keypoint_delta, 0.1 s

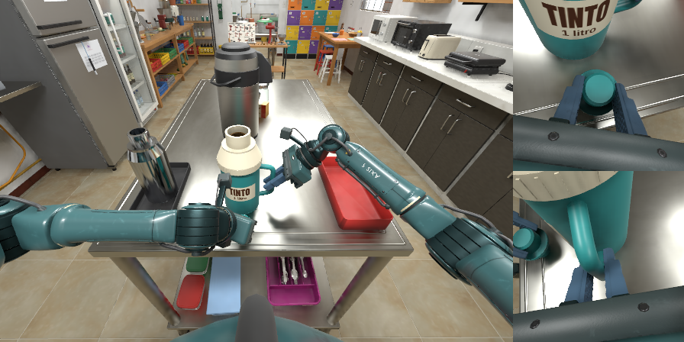R 34 406 426, -71 70 2, 2 0 100, 14. L -35 433 316, 26 76 59, 92 0 -40, 34. Base. Head 0 40. Camera 1383, 0 65 76, 100 0 0

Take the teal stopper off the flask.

R500500500500500507500500493 L500500500517500493484500507 B500500500 E500499
